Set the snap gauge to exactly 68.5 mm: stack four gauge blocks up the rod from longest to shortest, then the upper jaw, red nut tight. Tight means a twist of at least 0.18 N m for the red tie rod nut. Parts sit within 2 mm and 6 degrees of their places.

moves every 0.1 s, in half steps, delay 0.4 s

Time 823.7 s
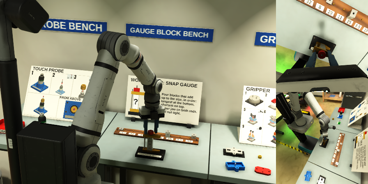C520 R522682610500600501594500535038e482566548

R500500500500394500500
R499500498500394500500
R499500498500394500500
R500498500500394500500
R500498500500394500500
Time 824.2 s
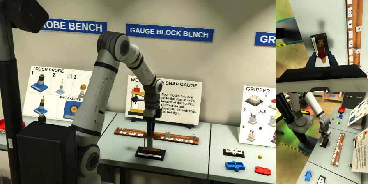C520 R522682610500600501524499597038e482566548

R500500500500392500500
R500500500500392500500
R500500500500394500500
R500500500500394500500
R500500500500394500500
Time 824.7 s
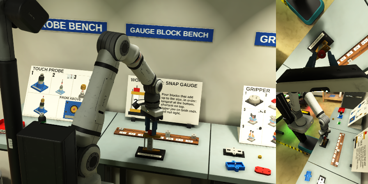C520 R521682610500600501434499575038e482566548

R500500500500394500500
R500500500500394500500
R500500500500394500500
R500498500500394500500
R499498498502394499500
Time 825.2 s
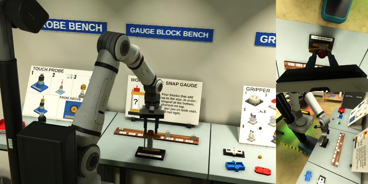C520 R522682610500600501401500488038e482566548

R499500498502394499500
R499500498500394500500
R501500502500394500500
R501500502500394500500
R500500500500400500500
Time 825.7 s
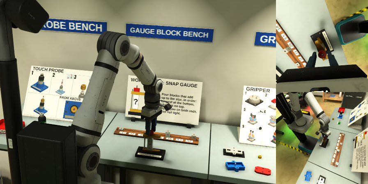C520 R521682610500600501453501412038e482566548

R499498498500436500500
hold
R500500500500496500500
R500500500500500500462
R500500500
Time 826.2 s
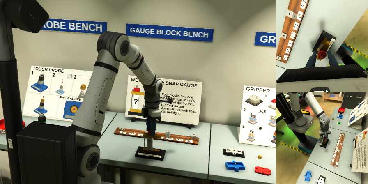C520 R521682610500600500542500409038e482566548

R500500500
R500502500
hold
hold
hold
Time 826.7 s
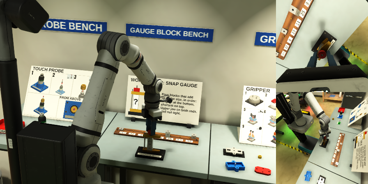C520 R521682610500600500546500411028e482566548

hold
R500502500500546500500
R500502500500592500500
R500502500500614500500
R500502500500616500500
R500502500500616500500
R500502500500616500500
R500502500500616500500
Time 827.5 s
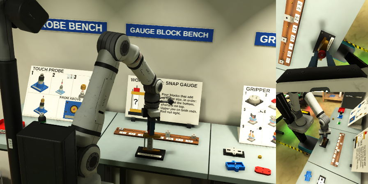C520 R521682610500600500516500401027e482566548

R500502500500616500500
R500502500500616500500
R500502500500616500500
R500502500500616500500
R500500500498616501500
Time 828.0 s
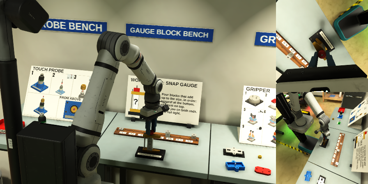C520 R521682610500600501423500436027e482566548

R500500500498616501500
R500500500500616500500
R500500500500614500500
R500500500500614500500
R500500500500614500500
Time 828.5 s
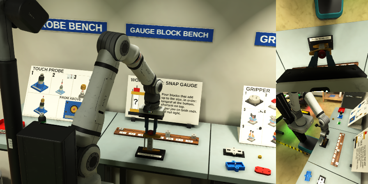C520 R521682610500600501406500534027e482566548

R500500500500616500500
R500500500500616500500
R500500500500614500500
R500500500500614500500
R500500500498614501500
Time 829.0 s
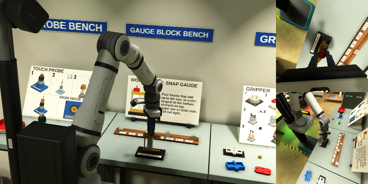C520 R522682610500600501482499598027e482566548

R500500500498614501500
R500500500500614500500
R500500500500616500500
R500500500500608500511
R500500500500568500500
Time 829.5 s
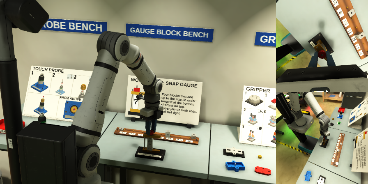C520 R522682610500600501576500565027e482566548

R500500500500526500500
hold
hold
hold
R500500500500454500500
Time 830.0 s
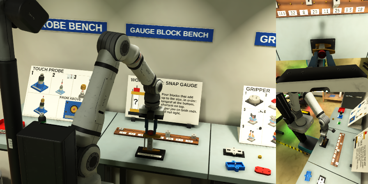C520 R521682610500600501598500480029e482566548

R500500500500408500500
R500500500500386500500
R500498500500386500500
R500498500500386500500
R500500500500386500500
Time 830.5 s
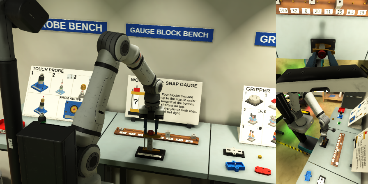C520 R522682610500600501600500499038e482566548

R500500500500386500500
R500500500500386500500
R500500500500384500500
R500500500500384500500
R500500500500386500500
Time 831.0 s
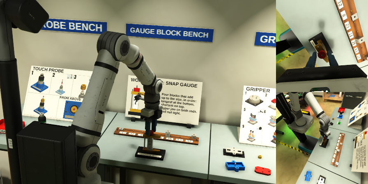C520 R522682610500600500551499586038e482566548

R500500500500386500500
R500498500500386500500
R500498500500386500500
R500500500500386500500
R499500498500386500500
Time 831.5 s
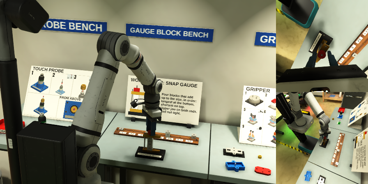C520 R522682610500600501452499588038e482566548

R500500500500386500500
R500500500500386500500
R500500500500386500500
R500500500500386500500
R500498500500386500500
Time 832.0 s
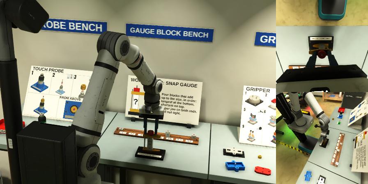C520 R521682610500600501400500503038e482566548

R500500500500384500500
R500500500500384500500
R499500498500386500500
R499498498502386499500
R500500500502394499500
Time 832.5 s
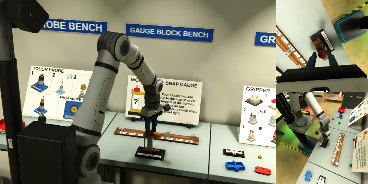C520 R522682610500600501447500415038e482566548

R500500500500432500500
R500500500500474500500
hold
R500498500500500500462
R500500500
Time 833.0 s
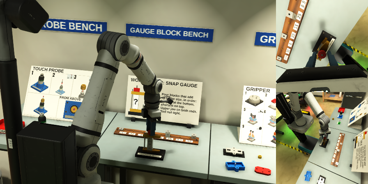C520 R521682610500600501541501409038e482566548

R500502500
hold
hold
hold
hold
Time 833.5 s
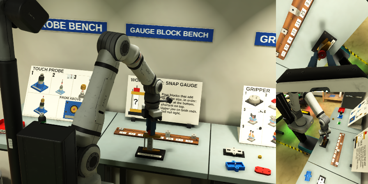C520 R522682610500600500546500411027e482566548

hold
R500502500500546500500
R500502500500592500500
R500502500500614500500
R500502500500616500500
R500502500500616500500
R500502500500616500500
R500502500500616500500
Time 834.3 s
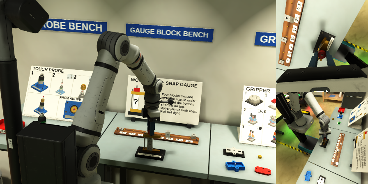C520 R522682610500600501516501401027e482566548

R500500500500616500500
R500500500500616500500
R500500500500614500500
R500500500500614500500
R500500500500614500500
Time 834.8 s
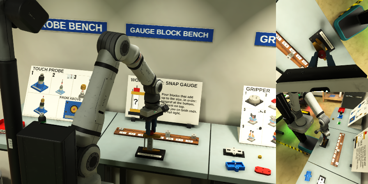C520 R522682610500600501423501437027e482566548

R500500500500614500500
R500500500500614500500
R500500500500616500500
R500500500500616500500
R500500500500614500500
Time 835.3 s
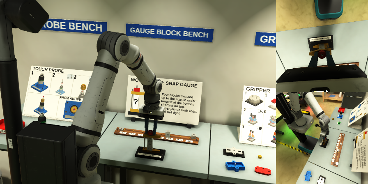C520 R521682610500600501406500535027e482566548

R500500500500614500500
R500500500500614500500
R500500500500614500500
R500500500500614500500
R500500500500616500500
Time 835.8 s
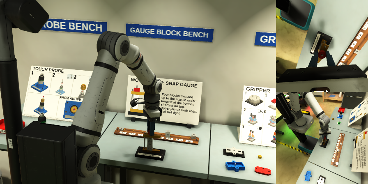C520 R521682610500600500483500598027e482566548

R500500500500616500500
R500500500500614500500
R500500500500614500500
R500500500500608500512
R500500500500568500500
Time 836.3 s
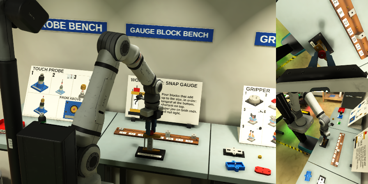C520 R521682610500600500576500565027e482566548

R500500500500526500500
hold
hold
hold
R500500500500454500500
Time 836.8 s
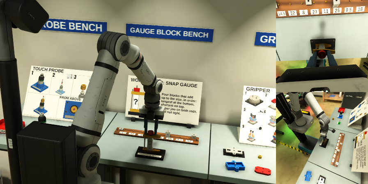C520 R521682610500600501598500480038e482566548

R500500500500408500500
R500498500500388500500
R500498500500386500500
R500500500500386500500
R500500500500386500500
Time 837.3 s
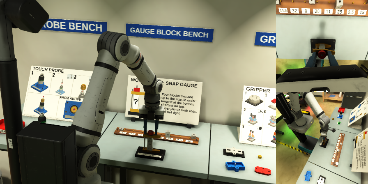C520 R522682610500600500600500499039e482566549

R500500500500386500500
R500500500501386502500
R499500498501386502500
R500500500500386500500
R500498500500386500500
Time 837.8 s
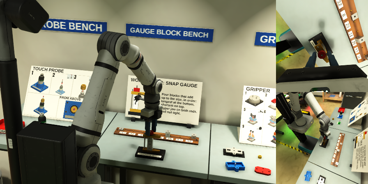C520 R522682610500600500552500585039e482566549

R500498500500386500500
R500500500500386500500
R500500500500386500500
R500500500500386500500
R500500500500386500500
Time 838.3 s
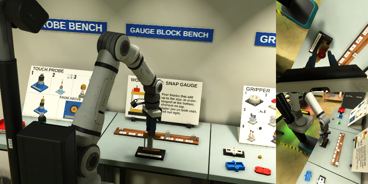C520 R521682610500600500453499588039e482566549

R499500498500386500500
R500500500500386500500
R500500500500386500500
R500500500500386500500
R500498500500386500500
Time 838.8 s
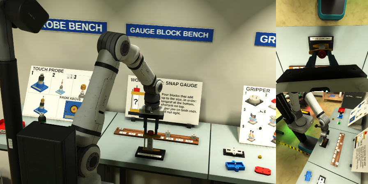C520 R521682610500600500400500504039e482566549

R500498500500386500500
R500500500500386500500
R499500498500394500500
R499500498500432500500
hold
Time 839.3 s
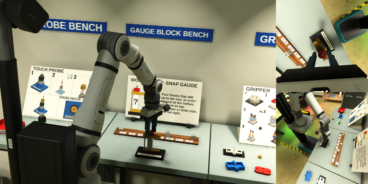C520 R522682610500600500445500416039e482566549

hold
R501500502501500502462
hold
R500500500
hold
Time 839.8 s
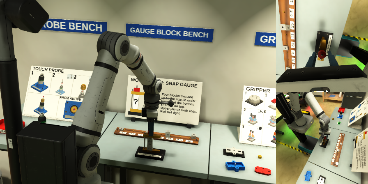C520 R521682610500600500504500400039e482566549

hold
hold
hold
hold
R500500500500544500500
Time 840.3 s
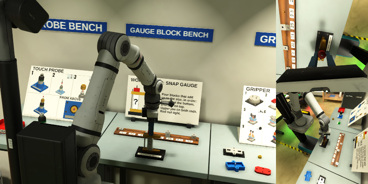C520 R522682610499600500504500400027e482566549

R500500500499588498500
R500500500499606498500
R500500500500606500500
R500500500500608500500
R500500500500608500500
R500500500500606500500
R500500500500606500500
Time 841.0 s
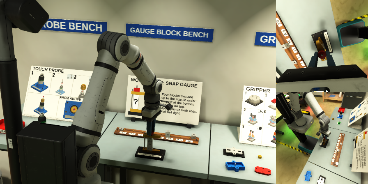C520 R522682610500600500447500415027e482566548

R500500500500608500500
R500500500500608500500
R500500500500608500500
R500500500500608500500
R500500500500608500500
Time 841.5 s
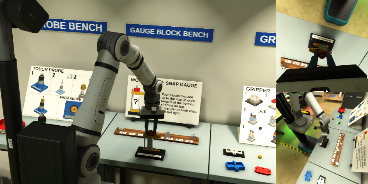C520 R521682610500600501400500496027e482566548

R500500500500606500500
R500500500500606500500
R500500500500608500500
R500500500500608500500
R500500500500604500500
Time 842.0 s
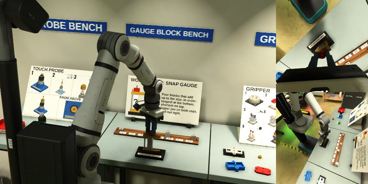C520 R521682610500600501441499581027e482566548

R500500500500586500500
R500500500500568500500
R500500500500558500500
R500500500500556500500
R500500500500556500500
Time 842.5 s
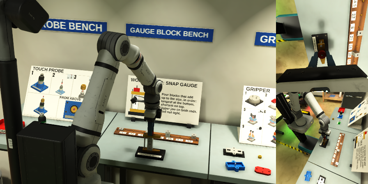C520 R521682610500600501531499595027e482566548

R500500500500552500500
R500500500500534500500
hold
hold
hold
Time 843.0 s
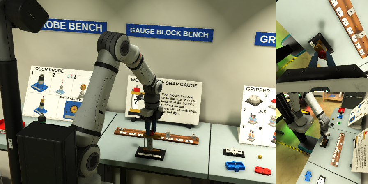C520 R521683610500600501574499567027e482566548

R500500500500518500500
R500500500500534500500
R500500500500542500500
R500500500500540500500
R500498500500526500500
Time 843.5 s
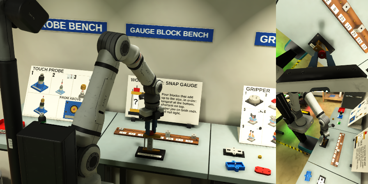C520 R521683610500600501581499559027e482566548

R500498500500512500500
hold
hold
hold
hold
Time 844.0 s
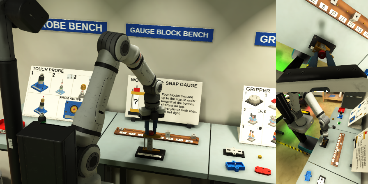C520 R521683610500600501594500534027e482566548

hold
hold
hold
R500496500500502500524
hold
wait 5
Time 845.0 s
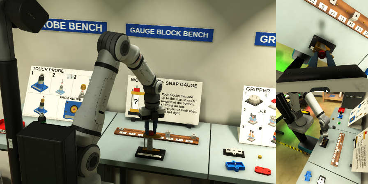C520 R522682610500600501594500533032e482566548

hold
R500494500
R500484500
R500464500
R499440498
R499426498
R500420500
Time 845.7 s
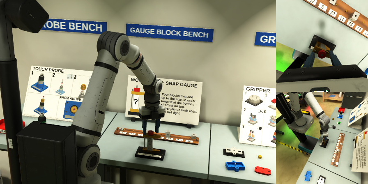C520 R521682610500600501595500532051e482566548

R500432500
R500452500
R500474500
hold
hold
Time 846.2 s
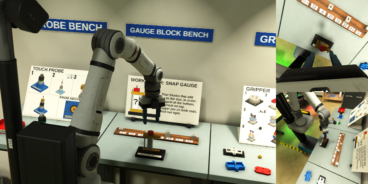C520 R521666610500600501595500533051e478562542

hold
hold
hold
R500502500
hold
